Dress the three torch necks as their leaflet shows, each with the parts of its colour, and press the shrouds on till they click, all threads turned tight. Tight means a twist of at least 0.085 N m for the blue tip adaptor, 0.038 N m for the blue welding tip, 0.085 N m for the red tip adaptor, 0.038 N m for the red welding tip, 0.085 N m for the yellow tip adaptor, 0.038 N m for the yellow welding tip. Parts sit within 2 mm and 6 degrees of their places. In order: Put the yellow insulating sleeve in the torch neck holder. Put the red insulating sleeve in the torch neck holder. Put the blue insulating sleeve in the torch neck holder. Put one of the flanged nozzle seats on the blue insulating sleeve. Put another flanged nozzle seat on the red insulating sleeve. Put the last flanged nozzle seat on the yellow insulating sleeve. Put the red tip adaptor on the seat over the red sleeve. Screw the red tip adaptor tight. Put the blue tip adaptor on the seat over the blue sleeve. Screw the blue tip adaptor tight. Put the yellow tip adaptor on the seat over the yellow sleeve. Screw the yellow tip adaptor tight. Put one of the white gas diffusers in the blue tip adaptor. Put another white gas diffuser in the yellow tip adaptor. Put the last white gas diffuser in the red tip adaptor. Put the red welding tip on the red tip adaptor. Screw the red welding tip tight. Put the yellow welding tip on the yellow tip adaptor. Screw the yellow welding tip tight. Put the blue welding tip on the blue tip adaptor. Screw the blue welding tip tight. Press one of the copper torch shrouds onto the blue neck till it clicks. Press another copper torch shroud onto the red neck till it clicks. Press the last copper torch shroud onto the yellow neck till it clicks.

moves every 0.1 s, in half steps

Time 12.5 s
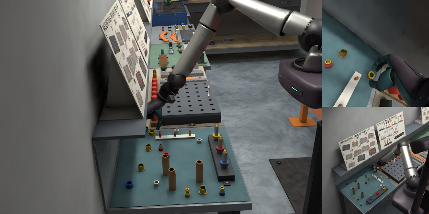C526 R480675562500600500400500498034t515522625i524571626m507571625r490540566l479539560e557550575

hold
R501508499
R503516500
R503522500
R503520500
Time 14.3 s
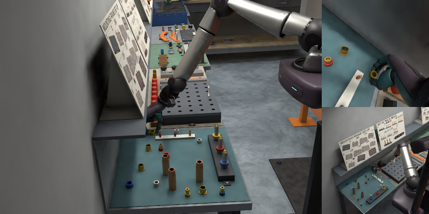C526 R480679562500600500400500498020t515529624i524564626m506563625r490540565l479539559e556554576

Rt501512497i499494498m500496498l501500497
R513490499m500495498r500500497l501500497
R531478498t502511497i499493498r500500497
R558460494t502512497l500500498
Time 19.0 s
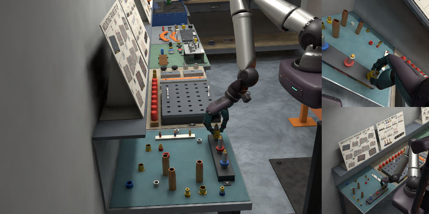C526 R545665534500600499400500499019t515529625i524563625m507563625r489542556l478542551e573542589

R501514499
hold
Rt502516495i499492498m499494498r500501500
hold
hold
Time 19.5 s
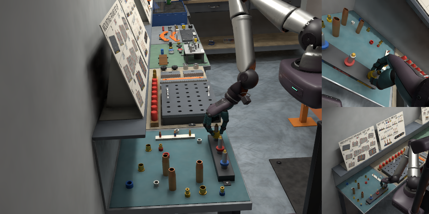C526 R545667534500600499400500498019t514529624i524563626m506563625r490543556l478542551e572544589

Rt501508498i499496499m500497499
Rt500499500i499500500m501500500r500499500
R503498500500498500500t500498500i500502500m501502500
R503494500t500496500i500504500m500504500
R503470500t501494500i500508500m500508500r500499502l500499501
R500442500500502500500m500507500l501497503
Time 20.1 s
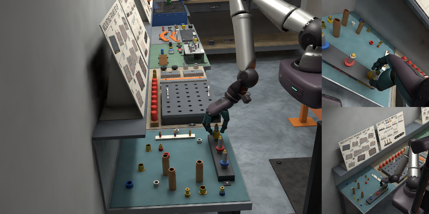C526 R545664534500600499400500498030t515524625i524569626m506569625r490541557l478541551e573542589

R490410496i500504500m500504500r500499506l500499504e539390457
R475400485t500499500l501499503e541376439
R441430470l500501504e506412428
R411474455t500501500r500500502l501499504e464464427
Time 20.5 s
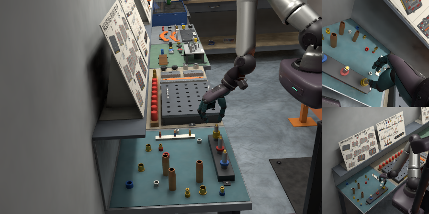C526 R539651531500600499400500499035t515522625i524571626m506571625r490541562l478540556e578524580

R387514445501500499500r500500502l501499504e428512433
R380532443r500500502
R380542443r500500502
R382546446r500500502
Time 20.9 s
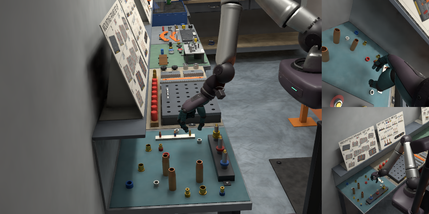C526 R521655523501600500400501499034t515523625i524571626m506571625r490540565l479539559e566528569

R385556455
R392562465e433572456
R404568478
R421566490
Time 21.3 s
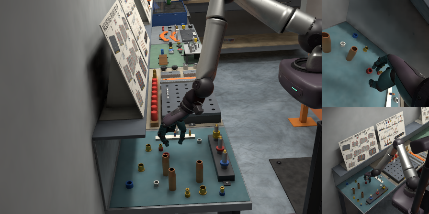C526 R500667517501600500400501499034t515523625i524571626m506571625r490540566l479539559e554538561

R446558496
R467548501
R486530500
R494514503
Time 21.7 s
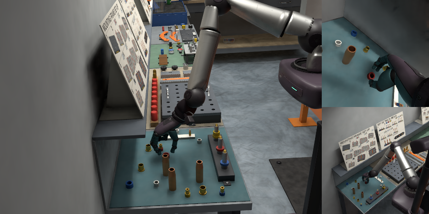C526 R494674516501600500400501499034t515523625i524571626m506571625r490540566l479539559e549547559

hold
hold
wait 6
R503508503
R504516504
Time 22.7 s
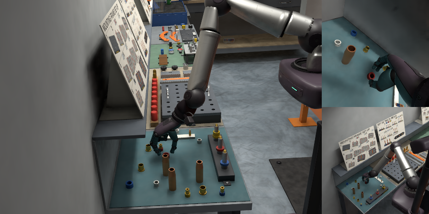C526 R494675517500600500400500499034t515523625i524571626m506571625r490540566l479539559e549548559

R504522504
R503520503
R504514502
hold
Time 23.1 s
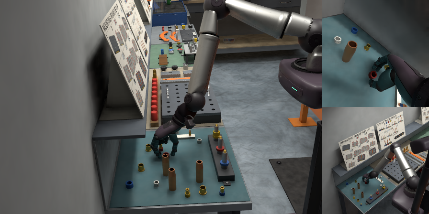C526 R495678517500600500400500499034t515523625i524571626m506571625r490540566l479539559e548552560

hold
hold
hold
Rt500505500i500494500m500496500
hold
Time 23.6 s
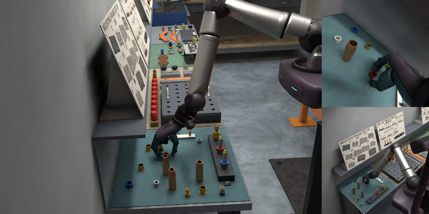C526 R495679517500600500400500499029t515525625i524569626m506570625r490540566l479539559e548552560

Rt500505500i500494500m500496500
R500498500t500505500i500494500m500495500
Rt500505500i500494500
Rt500500499i499498499m500495500
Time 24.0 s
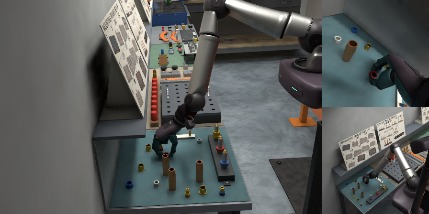C526 R495679517500600500400500499021t515528625i524564626m506565625r490540566l479539559e548552560

Rt500499499m500495500
Rt500506499i499495499m500499500
Rt501513498i499493499m500499499r500500498l500501498
Rt501515497i499493499m500498498r500500497l501500497
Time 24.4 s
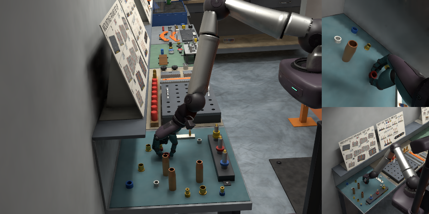C526 R495679517500600500400500499020t515529625i524563626m506564625r490540565l479539558e548552560

R514490500i499493498
R534476498i499492498m500496498r500500497l501500497e512482516
R562458496r500500497
R588442491l500500498
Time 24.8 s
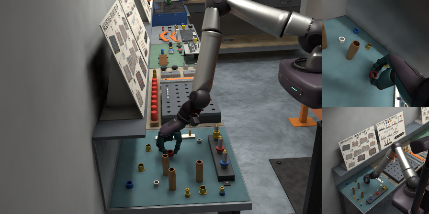C526 R501674517500600500400500499019t514529625i524563626m506564625r490540561l479539555e550549562

R606434490m500495498r500500497l500500498
R613430489t502514496i498491497l500500498e536438518
R616432489t502515496i498490497m499494498r500501497l500501498e538438516
R616430489l500501498e539440509
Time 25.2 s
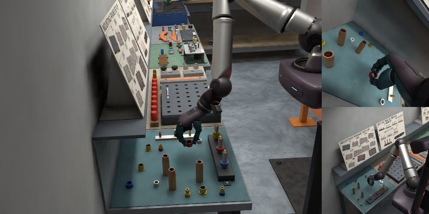C526 R519663514500600500400500499019t514529625i524563626m506564625r490540558l479540553e556539565

R616432489r500501498e538438502
R616432489r500501499l500501499e540438498
R609442490e534448495
R599454491e526462495
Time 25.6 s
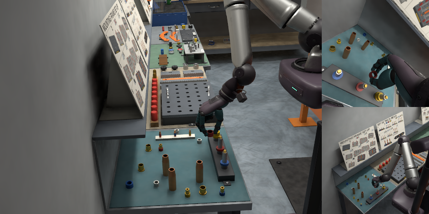C526 R538652512500600500400500499019t514529625i524562626m506563625r490541557l478541551e562529565

R574478493t502516495r499501499l500501499
R544504497
R520520498
hold
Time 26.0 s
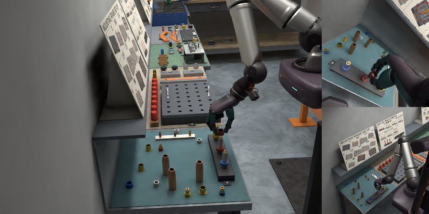C526 R545652511500600500400500499019t515530624i524563626m506563625r490542556l478542551e562529565

R503510500
hold
hold
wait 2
R501498501496500504500
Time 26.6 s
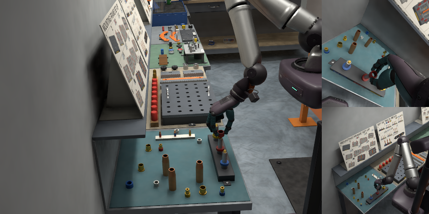C526 R545653511500600500400500499019t515530624i524563626m506563625r490542556l478542551e561530565

R503498503491500505500
R503500503491500505500
hold
R503506500
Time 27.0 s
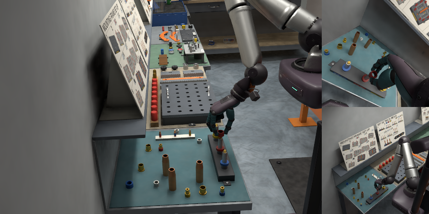C526 R545653512498600496400498499019t515530624i524563626m506563625r490542556l478542551e561532569

R503510500
R503512500
R503512500
R503514500
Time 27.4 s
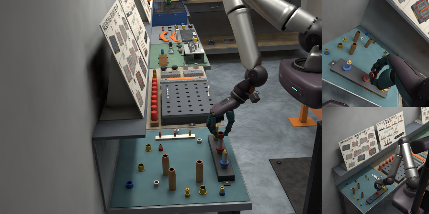C526 R545655511498600496400497499019t515530624i524563626m506563625r490542556l478542551e560535569

R501514501
R501514501
R500514500
R503514500
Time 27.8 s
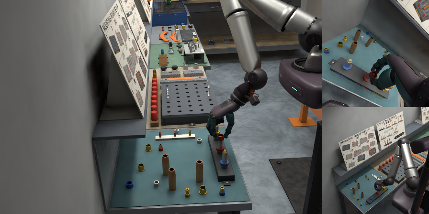C526 R545658511498600496400498499019t515530624i524563626m506564625r490542556l478542551e559538569

R503514500
R503514500
R503514500e494522508
R501514501e494522508
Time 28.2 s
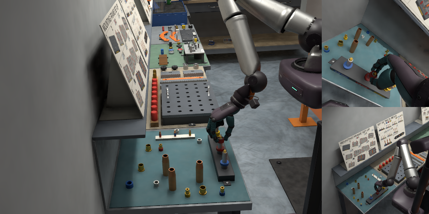C526 R545660511498600496400498499018t515530624i524563626m506564625r490542556l478542551e557541569

R501514501
R501514501
R503514500
R503514500
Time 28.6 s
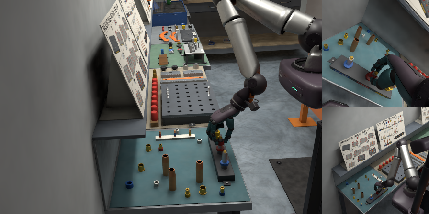C526 R545663511498600496400498499019t515530624i524563626m506564625r490542556l478542551e556544570

R503514500
R501514501
R501514501
R501514501
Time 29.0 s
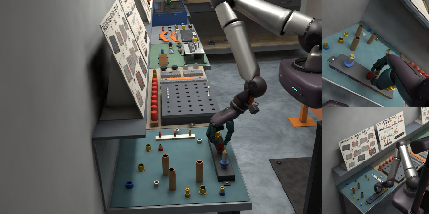C526 R545665511498600496400498499018t515530624i524563626m506564625r490542556l478542551e555547570

hold
Rt502515496i498489497r500501500
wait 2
Rt501507498i499495498m500497499
Rt500501500i500501500m500500501r500499500
R503498500t500498500i500502500m500502500
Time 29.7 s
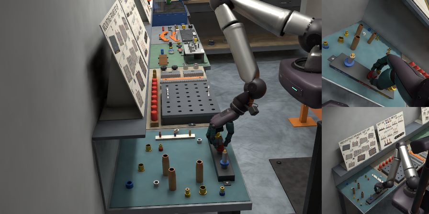C526 R545666511498600496400497499021t515529625i524564626m506564626r490542556l478542551e554548570

R503492500500498500500t500496500i500504500m500504500
R503470500t500495499i500508499m500506499r500499502l500499501
R499440499500500500500t500496500i499506499l501498505
R492410494t500498500i500503499m500502500r500499506l500499504e548394487
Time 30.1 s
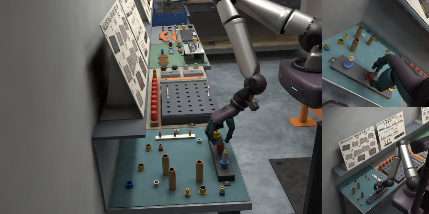C526 R545662511498600496400498498031t514524624i524570626m506569625r490541558l478541552e556544570

R478398488501502501500i500499500l501498504e560376476
R444422470t501501500l501499504e539404460
R412458454m501499500r500500502l501499504e507448446
R388494441501500501500r500500502e473494440
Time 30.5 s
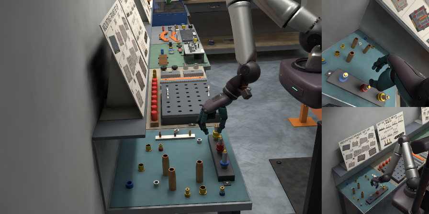C526 R537649508497600497400497499030t515524624i524569626m506569625r490541563l479539557e563527564

R380512435503500503500r500500502l500500502e458518441
R378520436r500500502
R380522438501500504500r500500502
R380522438501500504500
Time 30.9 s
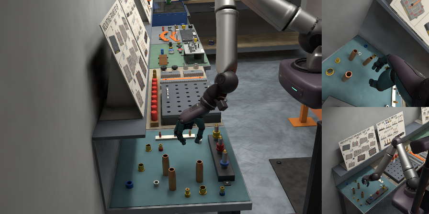C526 R514652496496600498400496499030t515524624i524569626m507569625r490541565l478539559e555531554

R380522438e458544438
R380522438503500503500e459548437
R380522438e462552440
R380524441501500504500
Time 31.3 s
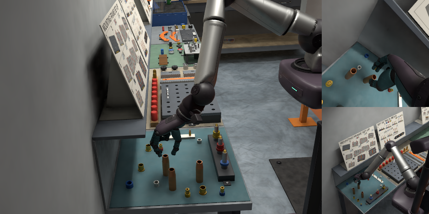C526 R496656487495600499400495499030t515524624i524569626m507569625r490541566l479539559e548538543

R381530442501500504500
R382540452
R388552461
R402560478
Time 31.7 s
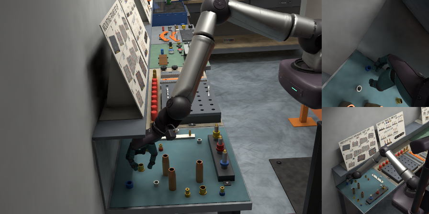C526 R476662478494600500400494499030t515524624i524569626m507569625r490541566l479539559e543549532

R421562490e477590467
R445558500e485576481
R467548503e489562488
R484530504
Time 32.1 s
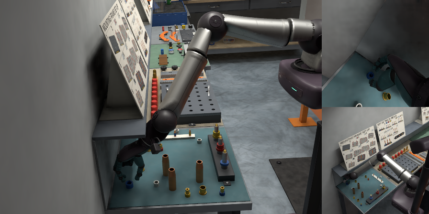C526 R464673477494600500400494499030t515524624i524569626m507569625r490541566l479539559e539562528

R494514503
hold
hold
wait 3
R503498503
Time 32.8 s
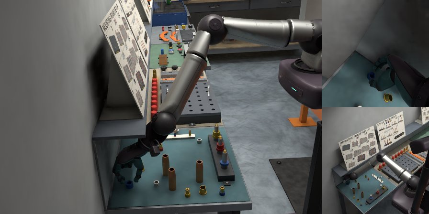C526 R463675477493600500400493499030t515524624i524569626m507569625r490541566l479539559e539564527

R501498504
hold
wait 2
R503506503
R501516504
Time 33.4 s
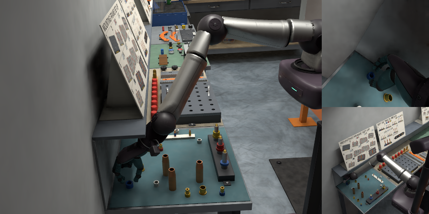C526 R463675477493600500400493499030t515524624i524569626m507569625r490541566l479539559e539565528

R501522504
R500520503
R501512501
hold
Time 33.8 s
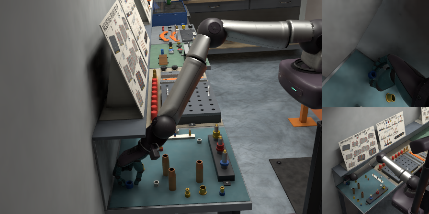C526 R463678477493600500400493499030t515524624i524569626m507569625r490541566l479539559e539567527

hold
hold
Rt500505500i500494500m500496500
hold
Ri500494500m500496500
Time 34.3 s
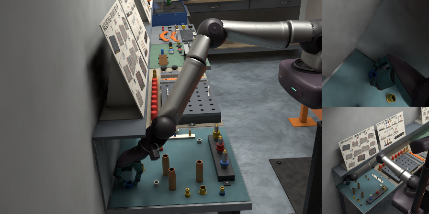C526 R463678477493600500400493499023t515528624i524565626m507565625r490541566l479539559e539567527

Ri500496500m500496500
Rt500499500i499499500m500496501
Rm500495500
Rt500506499i499496499m500499499
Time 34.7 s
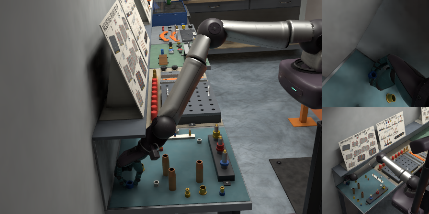C526 R463678477493600500400493499022t515526625i523564626m507562626r490541566l479539559e539567527

Rt501513497i499493498m499498498r500500497l501500498
Rt501511498i500494499m499500499
Rt501511497i499494498m500497498r500500497l501500497
R511490503i499493498r500500497l501500497
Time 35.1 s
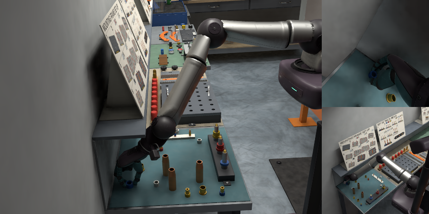C526 R463678477493600500400493499020t515529624i524563626m506563625r490540563l479539557e539567527

R531472504
R555452506r500500497l500500498
R579436508t502511497r500500497l500500498
R599432511t502512497i499492498m499496499l500500498e518416536
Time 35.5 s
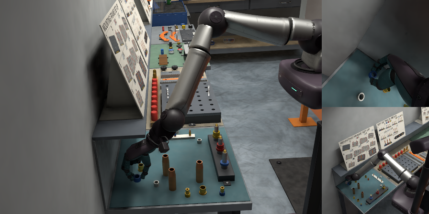C526 R472671478493600500400493499019t515529624i524563626m507563624r490540559l479539554e540559530

R611436515t502513497m499495499r500501497l500501498e522418540
R620444518t502514496i498491497l500501498e523426539
R625454521m500495498e525436535
R627460523i498490497r500501499l500501499e525442532
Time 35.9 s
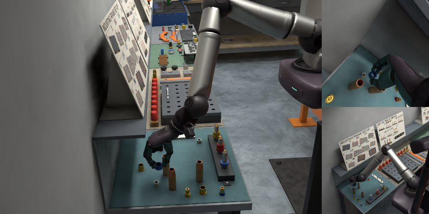C526 R491662480493600500400493499019t515529624i524563626m506562625r490541557l479540552e544546536

R628464524e525450529
R628466524e523452525
R630466526r499501499l500501499e524456522
R628466524e522460518
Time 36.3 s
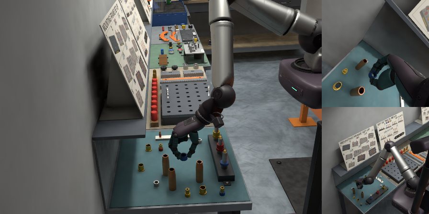C526 R510657483493600500400493499019t515529624i524563626m506562625r490542556l478541551e548538541

R628466524e522464512
R628468524e520468509
R625470524e517472503
R615474523e513480499
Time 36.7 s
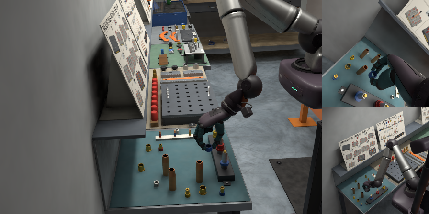C526 R533650487493600500400493499019t515529624i524563626m506562625r490542556l478542551e552532543

R601484519e504492493
R576500516
R545518510
R520526506
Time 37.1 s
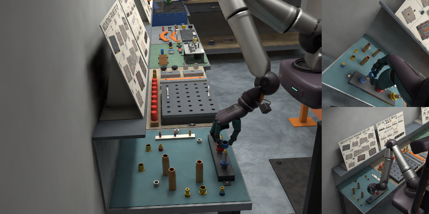C526 R545651489493600500400493499019t515529624i524563626m506562625r490542556l478542551e551532542

R507520502
hold
hold
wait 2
R500500503
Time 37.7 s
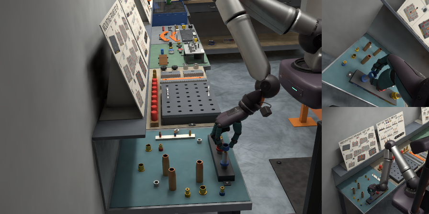C526 R546653489493600500400493499019t515529624i524563626m506562625r490542556l478542551e549535540

R499500501496500498500
R499500501494500500500
R501500501
R503504500497500500500
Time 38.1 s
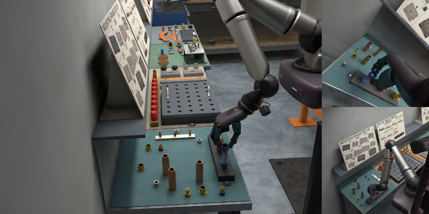C526 R545653489493600498400493499019t515529624i524563626m506562625r490542556l478542551e550535542

R501508501
R501512501
R501512501
R503514503
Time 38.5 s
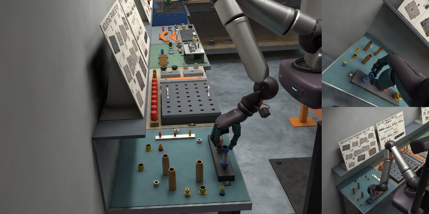C526 R545655489494600497400494499019t515529624i524563626m506562625r490542556l478542551e549537542

R504514502
R504514502
R501512501
R501514501
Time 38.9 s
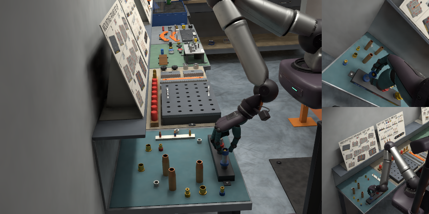C526 R545657489494600497400494499019t515529624i524563626m506562625r490542556l478542551e547540541

R501514501
R501514501
R501514501
R501514501t503514496m500496499r500501500
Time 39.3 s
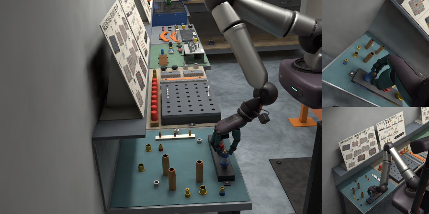C526 R545660489494600497400494499019t515529624i524563626m506562625r490542556l478542551e546542541

R501514501e493520504
R501514501
R501514501
R503514500
